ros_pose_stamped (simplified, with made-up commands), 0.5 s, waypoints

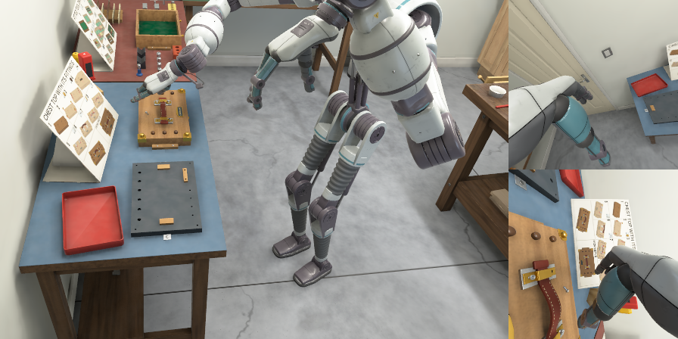R 661 -414 931, 20 -61 -77, 97 25 6, 71, tips 21 -5 153, 21 118 156, 9 54 92. L 646 428 1414, 0 0 -100, -100 0 0, 119, tips 21 14 152, 30 -130 154, 6 -130 154. Base. Camera 1180 1110 1906, -45 -63 -64, -86 51 10
right_pose: {position: {x: 0.6606, y: -0.4145, z: 0.9307}, orientation: {x: 0.582, y: 0.738, z: -0.187, w: 0.286}}
right_gripper: {position: 0.0708}
right_thumb: {thumb_x: 0.0214, thumb_y: -0.0051, thumb_z: 0.1531}
right_index: {index_x: 0.0212, index_y: 0.1178, index_z: 0.1561}
right_middle: {middle_x: 0.0088, middle_y: 0.0544, middle_z: 0.0925}
left_pose: {position: {x: 0.6463, y: 0.4276, z: 1.4143}, orientation: {x: 0.706, y: -0.708, z: 0.000, w: 0.000}}
left_gripper: {position: 0.1190}
left_thumb: {thumb_x: 0.0214, thumb_y: 0.0135, thumb_z: 0.1519}
left_index: {index_x: 0.0299, index_y: -0.1296, index_z: 0.1536}
left_middle: {middle_x: 0.0058, middle_y: -0.1301, middle_z: 0.1545}
base: {forward: 0.0000, left: 0.0000, turn_left: 0.000}

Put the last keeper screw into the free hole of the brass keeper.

right_pose: {position: {x: 0.6631, y: -0.4197, z: 0.9244}, orientation: {x: 0.616, y: 0.771, z: -0.076, w: 0.141}}
right_gripper: {position: 0.0446}
right_thumb: {thumb_x: 0.0214, thumb_y: 0.0150, thumb_z: 0.1481}
right_index: {index_x: 0.0214, index_y: 0.1015, index_z: 0.1504}
right_middle: {middle_x: 0.0088, middle_y: 0.0545, middle_z: 0.0920}
left_pose: {position: {x: 0.6461, y: 0.4273, z: 1.4144}, orientation: {x: 0.706, y: -0.708, z: 0.000, w: 0.000}}
